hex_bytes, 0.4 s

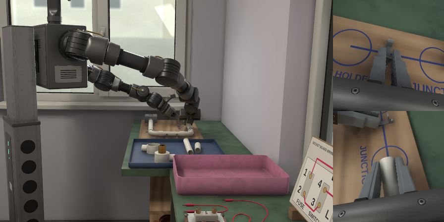R 127 394 1926, -3 64 77, 100 1 3, 23. L 105 405 2041, 82 58 3, 4 0 -100, 10. Base. Camera 437, 0 17 99, 100 -2 0

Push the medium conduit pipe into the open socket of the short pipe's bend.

7857FE81C800800800FFF800800800800800800FFC800800800
